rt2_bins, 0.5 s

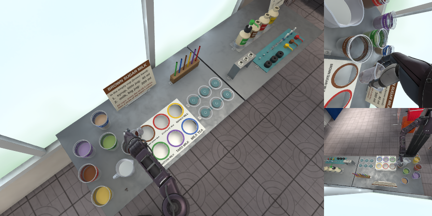R 684 -315 221, 40 -53 -75, 52 80 -29, 40, tips 12 17 107, 21 68 106, 2 70 105, -10 80 102, -24 80 90. Base. Camera 418 -322 1186, 34 -18 -93, -42 -91 2

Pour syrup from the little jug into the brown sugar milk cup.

0 126 132 124 105 114 127 177 128 128 128 128 128 128 128 128 128 128 128 128 128 128 128 128 128 128
